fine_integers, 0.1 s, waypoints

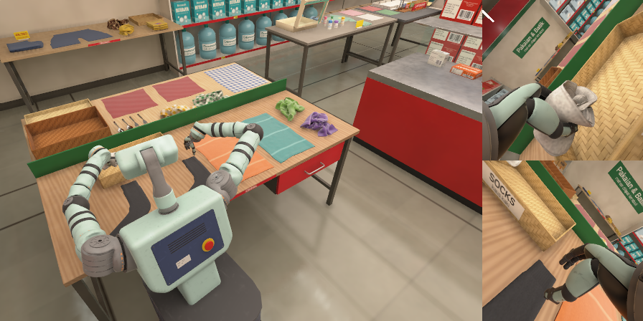R 602 -371 847, 0 0 -100, 100 0 0, 50, tips 13 8 105, 17 71 105, 4 71 106. L 790 7 854, 25 -6 -97, -93 24 -26, 21, tips 13 -17 105, 17 -51 106, 3 -50 105. Base. Camera -524 226 1814, 59 -50 -64, -65 -76 0
60195,-37085,84693,-22204,-22206,21,5029,1268,801,10457,1739,7098,10528,382,7081,10556,78950,693,85361,-18164,23409,-3113,2086,1274,-1728,10461,1723,-5103,10576,349,-5045,10536,0,0,0

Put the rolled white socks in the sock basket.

60115,-37075,84741,-22208,-22215,15,5043,1286,823,10463,1735,7046,10545,387,7053,10571,79341,-177,82821,-18301,23577,-2836,1767,1269,-1917,10426,1722,-4967,10544,367,-4935,10333,71,21,-7
